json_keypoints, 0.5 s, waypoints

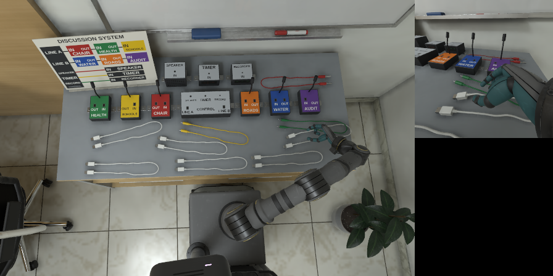R 405 -331 63, 6 70 -71, 100 -10 0, 15, tips 12 20 104, 13 59 105, 5 37 62. Base. Camera 113 136 1280, 23 -2 -97, -4 -100 2
{"arm": {"points": [396.8, -415.1, 147.9, 387.2, -329.3, 62.8, 421.9, -332.6, 62.6], "thumb": [12.5, 20.2, 104.1], "index": [13.1, 58.5, 105.2], "middle": [5.3, 36.9, 61.8]}, "base": [0.0, 0.0, 0.000]}

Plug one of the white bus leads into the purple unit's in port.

{"arm": {"points": [396.0, -417.1, 127.2, 387.5, -326.4, 47.2, 422.5, -330.0, 47.2], "thumb": [12.3, 20.3, 104.1], "index": [13.0, 57.9, 105.1], "middle": [5.3, 37.1, 61.9]}, "base": [0.0, 0.2, 0.000]}
